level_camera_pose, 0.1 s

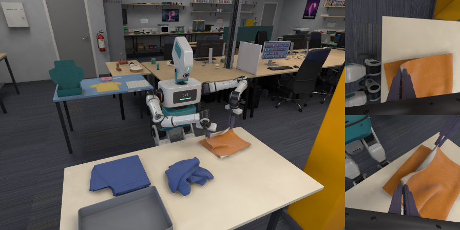R 259 791 1214, 22 85 48, 91 -1 -41, 6. L 457 795 1352, 0 100 0, 57 0 -82, 4. Base. Camera 1635, 0 46 89, 100 -1 0
R565698554522585548591499459006 L614699588500600500557500418004 B500500500

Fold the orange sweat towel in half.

R562702557517585550594500467007 L612703591500600500557500418000
